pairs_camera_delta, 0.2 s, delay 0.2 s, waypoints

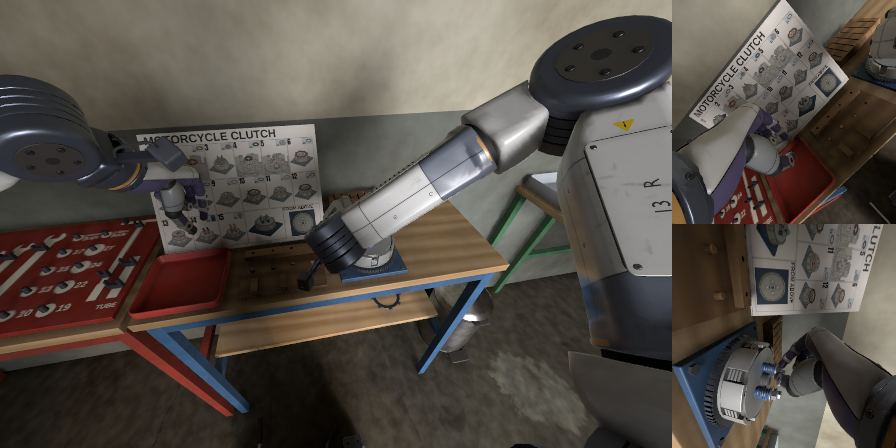R 49 10 558, 60 18 78, -57 -60 57, 0, tips 14 36 123, 16 57 124, 7 44 71, -10 40 63, -21 39 57. L -252 -6 424, 0 76 66, -9 65 -75, 11, tips 15 -28 124, 15 -66 126, 7 -43 74, -10 -40 66, -22 -39 59. Base. Camera 1305, 0 -76 -65

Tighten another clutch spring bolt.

R: position x=-2 y=+2 z=+1 rotation rx=+0.0 ry=+10.6 rz=+9.3 thumb thumb_x=+6 thumb_y=+32 thumb_z=-15 index index_x=+6 index_y=-28 index_z=-15 middle middle_x=+0 middle_y=+0 middle_z=-5 ring ring_x=+0 ring_y=+0 ring_z=-5 little little_x=+0 little_y=+0 little_z=-3 | L: position x=+0 y=-1 z=+1 rotation rx=-0.2 ry=+0.3 rz=+0.0 grip=+1 thumb thumb_x=+0 thumb_y=+1 thumb_z=+0 index index_x=+0 index_y=+0 index_z=+0 middle middle_x=+0 middle_y=+0 middle_z=-1 ring ring_x=+0 ring_y=+0 ring_z=-1 little little_x=+1 little_y=+0 little_z=+0 | base forward=-1 left=+0 turn_left=+0.0
